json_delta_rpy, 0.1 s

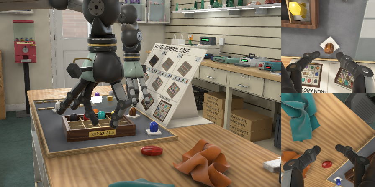R 408 -340 144, 1 0 -100, -63 78 -1, 32, tips 0 -26 145, 23 103 129, 0 24 147, -23 103 129. L 634 80 71, 0 -9 -100, 8 99 -9, 34, tips 0 26 145, 23 -103 129, 0 -25 147, -23 -103 129. Base. Camera 230 -982 345, 37 90 -21, 93 -38 1

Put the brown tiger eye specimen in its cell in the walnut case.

{"left": {"position": {"x": 0.4, "y": 0.0, "z": -7.3}, "grip": 0.28}}
